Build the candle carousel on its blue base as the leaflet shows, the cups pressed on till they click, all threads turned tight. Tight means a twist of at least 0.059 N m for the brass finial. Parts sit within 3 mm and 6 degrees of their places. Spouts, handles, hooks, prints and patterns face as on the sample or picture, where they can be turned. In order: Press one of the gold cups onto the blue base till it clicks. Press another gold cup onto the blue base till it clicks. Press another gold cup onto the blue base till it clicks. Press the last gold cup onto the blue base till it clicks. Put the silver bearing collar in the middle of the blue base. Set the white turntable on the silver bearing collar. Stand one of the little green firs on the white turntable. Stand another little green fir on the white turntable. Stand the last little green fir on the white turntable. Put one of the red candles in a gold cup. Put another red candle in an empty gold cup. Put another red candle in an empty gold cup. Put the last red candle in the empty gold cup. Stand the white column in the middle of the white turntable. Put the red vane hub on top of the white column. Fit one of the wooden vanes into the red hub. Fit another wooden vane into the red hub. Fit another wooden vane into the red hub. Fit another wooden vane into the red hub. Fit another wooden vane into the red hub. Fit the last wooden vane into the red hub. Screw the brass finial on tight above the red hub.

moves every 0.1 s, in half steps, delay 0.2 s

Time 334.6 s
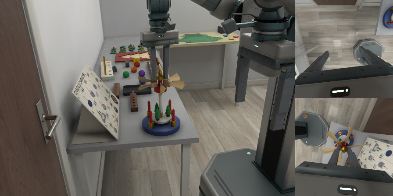C525 R509581470500600499404500473032e513487552 L561571379500600500478500598128e631529340

R500500504500372500500
R500498502500368500500
R502498502500368502500
R502498502500368502500
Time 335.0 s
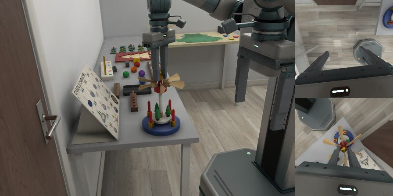C525 R509581470500600499440499420032e510493554 L560571379500600500478500598128e631529340

R502498502500368502500e486534503
R502500502500368502500
R502500502500368502500
R502500504500368502500
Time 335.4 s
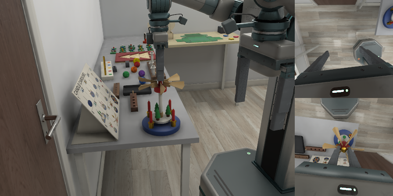C525 R509581470499600499514499401032e507499555 L561571379500600500478500598128e632529340

R500498504500368500500
R500498504500368500500
R500498502500368502500e492528496
R502498502500366502500
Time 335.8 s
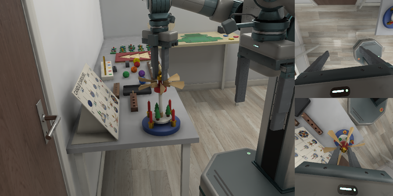C525 R509581470500600499580500440032e505505556 L561571379500600500478500598128e632529340

R502498502500366502500
R502500502502368502500
R502498502500368502500
R502498502500368502500
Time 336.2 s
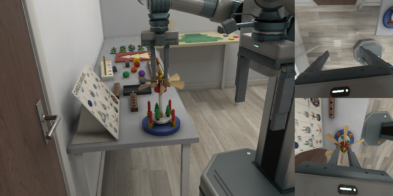C525 R509581470500600499599501514032e504510556 L561571379500600500478500598128e632529340

R502498502500368500500
R502498502502368502500e496522496
R500500502502368502500
R500498502500366502500
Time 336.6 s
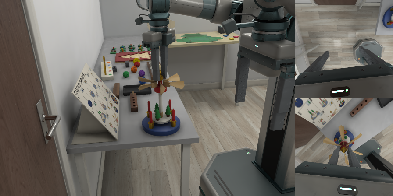C525 R509581470500600499561501579032e503515556 L561571379500600500478500598128e632529340

R502498502500366500500
R502498504500368500500e498516494
R502498502500368502500
R502498502500368502500
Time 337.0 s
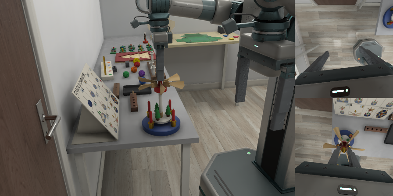C525 R509581470500600499486501599032e502519556 L561571379500600500478500598128e632529340

R502500502500368502500
R500500502502368502500
R500498502500374502500
R502498502500410502500
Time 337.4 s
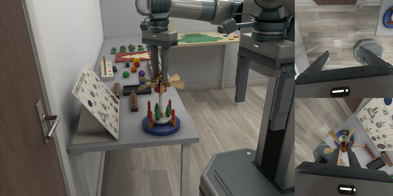C525 R509581470500600499421501561032e501521556 L561571379500600500478500598128e631529340

hold
hold
R502498502500496500497
R500498502500500500496
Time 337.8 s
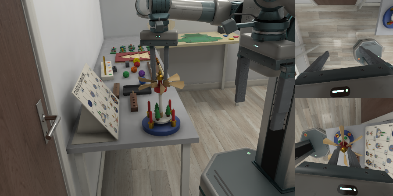C525 R509581470500600499401500517032e501524555 L560571379500600500478500598128e631529340

R500498502500500500497
hold
R502498502500500500497
hold
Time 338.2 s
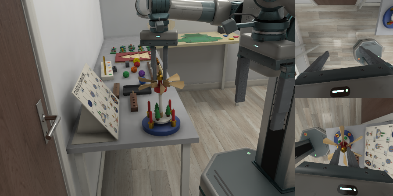C525 R508581470500600499401500516026e501524555 L560571379500600500478500598128e631529340

R502498502500500500497
hold
R502498502500508500500
R502498502500546500500
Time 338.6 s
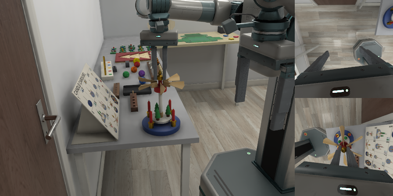C525 R509581470500600499401500516021e501524555 L561571379500600500478500598128e631529340

R502498502500588500500e502486500
R502498504498620500500
R502498504498632500500
R502498504498636498500
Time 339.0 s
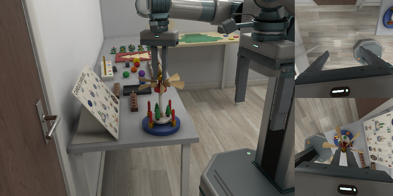C525 R509581470500600499411500546021e501523555 L560571379500600500478500598128e631529340

R502498502500638498500
R502498502500638498500e504480498
R502498502500638498500
R502498502498638498500
